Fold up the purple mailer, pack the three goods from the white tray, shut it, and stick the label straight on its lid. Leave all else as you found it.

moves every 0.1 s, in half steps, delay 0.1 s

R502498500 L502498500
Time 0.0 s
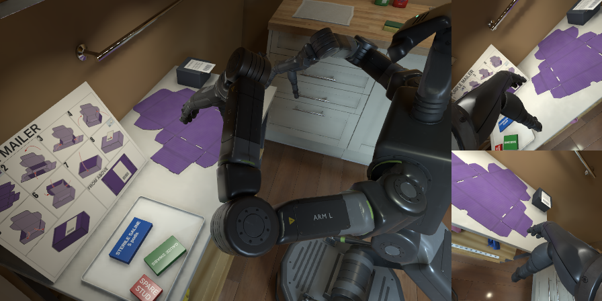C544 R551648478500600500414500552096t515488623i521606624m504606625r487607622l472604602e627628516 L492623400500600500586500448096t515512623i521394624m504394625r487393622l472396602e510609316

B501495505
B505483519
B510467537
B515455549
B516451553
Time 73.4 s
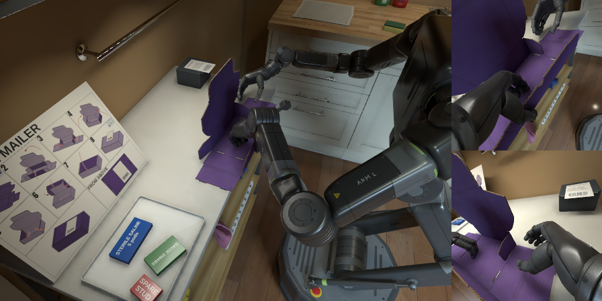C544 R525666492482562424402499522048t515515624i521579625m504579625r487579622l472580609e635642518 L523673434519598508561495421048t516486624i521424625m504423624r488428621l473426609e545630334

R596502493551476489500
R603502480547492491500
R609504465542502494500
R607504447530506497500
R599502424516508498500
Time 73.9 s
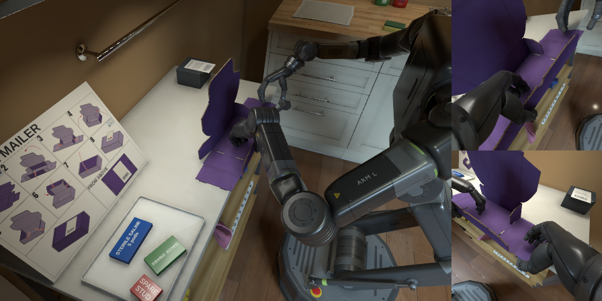C544 R552669489495589454401500511048t515515624i521579625m504579625r487579622l472580609e655630529 L523673434519598508561495421048t516486624i521424625m504423624r488428621l473426609e545630334

R570502415506510499500
R513502430502510500500
R462502459502508500500
R433500490502504498500
R426500499
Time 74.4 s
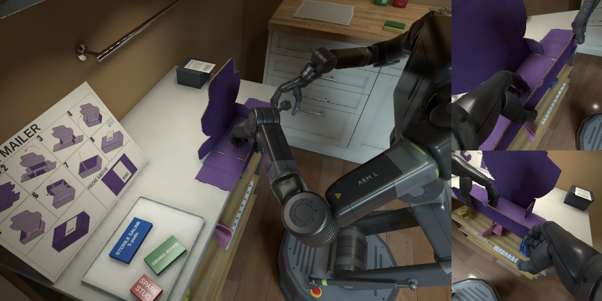C544 R555670476492590458402500519048t515515624i521578625m504578625r487579622l472580609e654636525 L523673434519598508561495421048t516487624i521424625m504423624r488430621l473426609e545630334

R423498489
R431498472 Lt499499500i500501500l500501500
R447498453i500501501
R468498443
R494498436 Lt500499500
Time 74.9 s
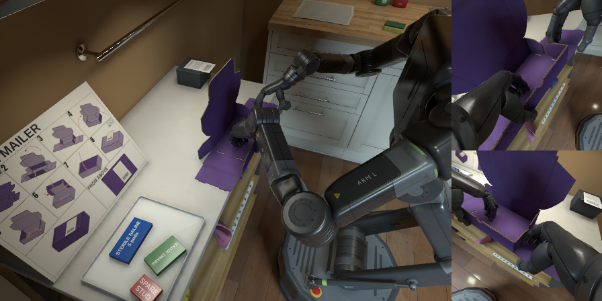C544 R541670469493591458402500518048t515515624i521578626m504578625r487579622l472580609e638643518 L523673434519598508561495421047t515486624i521425625m504424624r488430621l473427609e545630334

R509498443i500501500
R518500456i500501500
R515500472
R511500485
R507500491
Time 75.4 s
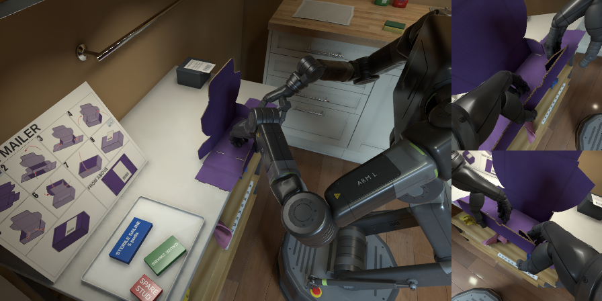C544 R543669460492591458402500518049t515515624i521579626m504578625r487579622l472580609e637647514 L523673434519598508561495421047t515486624i521425625m504424624r488430621l473427609e545630334

R506500495i501499499
R504500498
hold
R498498504i500498500
R489498515
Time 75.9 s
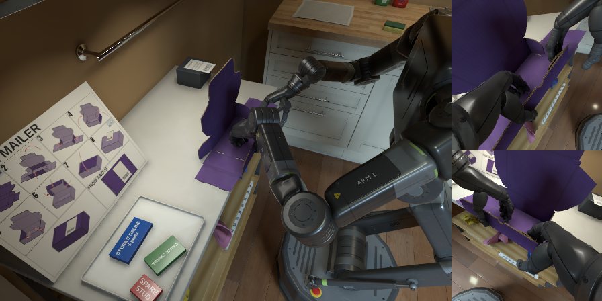C544 R544670459492591458402500518049t515515624i521580625m504578625r487579622l472580609e638647514 L523673434519598508561495421047t515486624i521425625m504424624r488430621l473427609e545630334

R481498528
R478498540i500498500
R484498546
R495498549i500499500
R506498544i500501500
